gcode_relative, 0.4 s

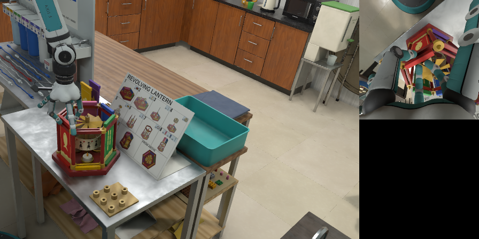R 366 -195 1015, -1 -1 -100, 100 -5 -1, 28, tips 0 -22 146, 112 -36 130, 13 17 146, -13 18 147, -112 -36 129. Base. Camera -258 -1159 1715, 70 51 -50, 65 -75 14

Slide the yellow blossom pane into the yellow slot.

G91 G1 X4.8 Y3.9 Z21.0 A0.0 B0.0 C0.0 S21.2
M100 (thumb) 0.0 2.8 -0.9
M100 (middle) -1.8 -2.9 -1.0
M100 (ring) 2.1 -3.3 -1.7
M100 (little) -0.5 0.1 0.9
